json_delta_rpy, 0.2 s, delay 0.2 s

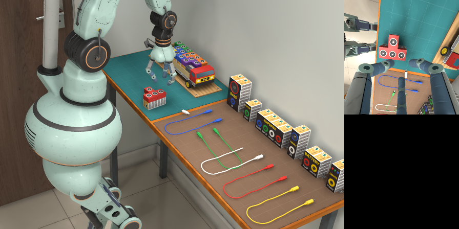R 295 46 118, 2 1 -100, 96 -28 2, 44, tips 0 -27 146, 24 14 146, -31 18 147. Base. Camera -560 -1417 1104, 44 70 -56, 86 -50 4

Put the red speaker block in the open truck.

{"arm": {"position": {"x": -6.1, "y": -3.7, "z": -8.3}, "rotation": {"roll": -0.3, "pitch": -0.2, "yaw": -1.8}, "grip": 0.30}}
